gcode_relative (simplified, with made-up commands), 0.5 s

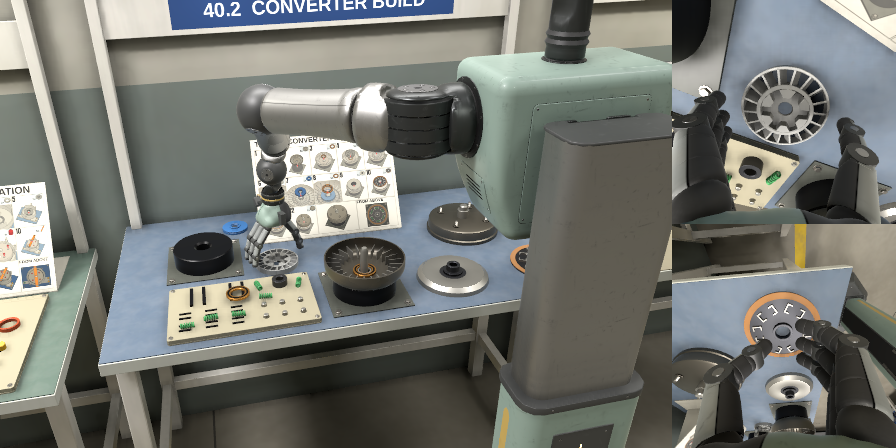R 401 -329 123, -3 14 -99, -100 -1 3, 27, tips 0 -23 145, 23 22 146, 0 21 146, -23 22 146. L 575 439 29, -1 2 -100, 35 -94 -3, 126, tips 0 74 145, 23 -72 147, 0 -72 147, -23 -72 147. Base. Camera -803 555 827, 87 -18 -47, -21 -98 -2

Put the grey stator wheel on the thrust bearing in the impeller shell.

T1 G91 G1 X0.0 Y0.0 Z0.0 A0.0 B0.0 C0.0 S27.0
T2 G91 G1 X-0.1 Y-0.1 Z-17.4 A0.0 B0.0 C0.0 S121.3
T2 M100 (thumb) 0.0 -3.9 -0.1
T2 M100 (index) 0.0 4.1 -0.1
T2 M100 (middle) 0.0 4.5 -0.1
T2 M100 (ring) 0.0 4.2 0.3
